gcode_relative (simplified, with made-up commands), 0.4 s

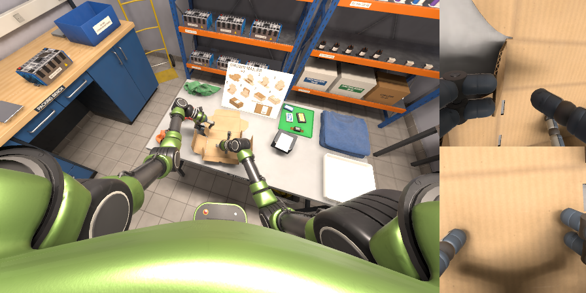R 518 -16 21, 38 -5 -92, -5 -100 3, 90, tips 0 -53 145, 12 52 147, -12 56 145. L 627 125 61, -1 -31 -95, -5 -95 31, 28, tips 0 24 129, 12 -21 129, -12 -22 128. Base. Camera 91 7 872, 45 3 -89, 6 -100 0

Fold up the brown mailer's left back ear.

T1 G91 G1 X0.1 Y-0.8 Z-0.1 A0.0 B0.0 C0.0 S88.0
T2 G91 G1 X-1.9 Y-39.9 Z-22.7 A-0.3 B0.2 C-0.1 S26.6
T2 M100 (index) 0.0 -1.4 0.7
T2 M100 (middle) 0.0 -1.5 1.1
M100 (base) -0.1 -0.1 0.0
